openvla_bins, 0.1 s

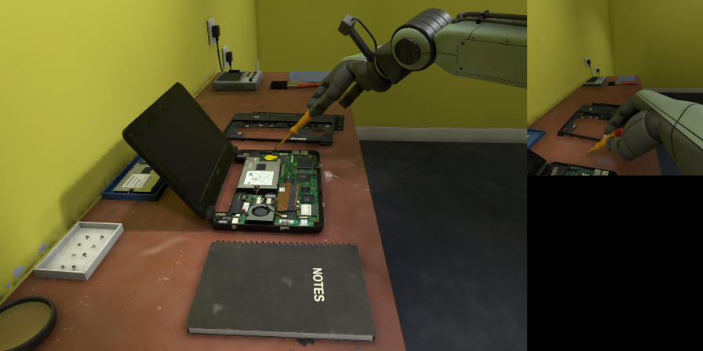R 110 -140 767, -59 58 56, 24 -53 81, 5, tips 21 44 148, 31 67 150, 8 69 149, -14 52 67. Camera 359, -4 -87 -49

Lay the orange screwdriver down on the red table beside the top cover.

131 130 128 128 129 127 0 128 127 128 128 128 128 128 128 128 128 128 128
